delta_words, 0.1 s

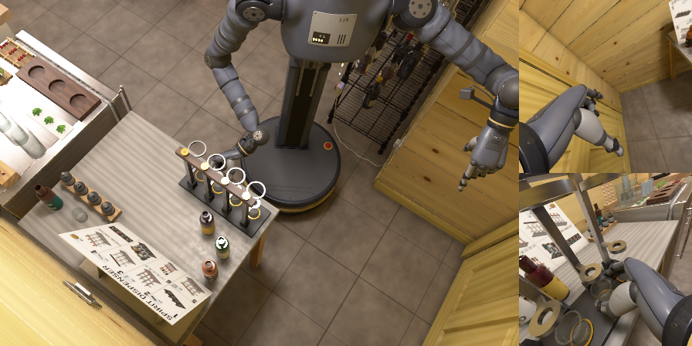R -85 1406 608, -21 59 -78, -97 -1 25, 36, tips 15 20 124, 24 72 125, 7 71 125, -11 43 56, -22 42 51. L 568 962 468, 0 100 0, 31 0 95, 72, tips 15 12 123, 15 -106 124, 6 -44 74, -10 -40 66, -21 -39 60. Base. Camera 1463, 4 91 42, 100 -4 0

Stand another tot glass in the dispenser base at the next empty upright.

R right 0 tipaway 0 open 3t500498500i500503500m500502500r500500500l501499501 L right 0 close 1t500500500i500499500m500500501r500500500l500500500 B500500500
